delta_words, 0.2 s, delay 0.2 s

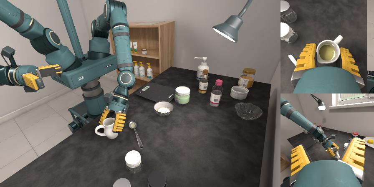R -312 168 435, 100 9 3, 3 -5 -100, 87. L -157 387 400, -39 70 -60, -84 0 55, 48. Camera 459, -5 52 85, 100 10 0

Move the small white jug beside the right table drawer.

R right 0 L left 5 down 20 near 1 cw 1 close 10
